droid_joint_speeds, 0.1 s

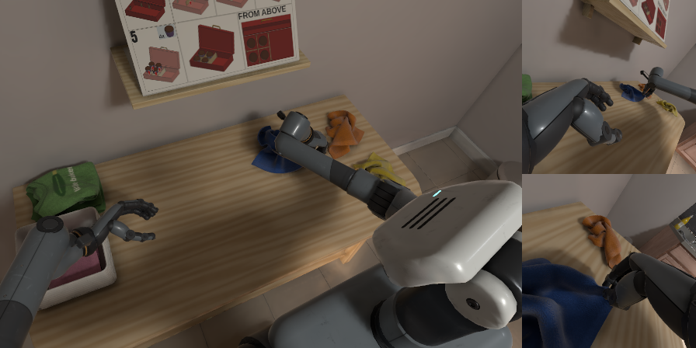R joints 37 28 -36 60 11 -96 116, 630 -362 823, 1 0 -100, -4 -100 0, 0, tips 17 43 121, 25 58 124, 6 57 123, -13 54 121. L joints 29 82 -47 99 156 -43 -20, 505 218 974, -30 -81 -50, -94 35 -1, 49, tips 17 -14 124, 27 -80 125, 6 -80 125, -16 -80 121. Torso joints 708. Base. Camera 66 227 1757, 48 -34 -81, -46 -88 10

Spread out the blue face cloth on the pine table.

[-0.11, 0.10, 0.10, 0.41, -0.04, -0.22, -0.09, 1.00, 0.000, 0.000, 0.000, 0.000, 0.000, 0.000, 0.000, 0.000, 0.000, 0.000, 0.000, 0.000, 0.00, -0.01, 0.00, -0.01, 0.00, -0.01, 0.00, 0.48, 0.000, 0.000, 0.000, 0.000, 0.000, 0.000, 0.000, 0.000, 0.000, 0.000, 0.000, 0.000, 0.000, 0.000, 0.000, 0.00]
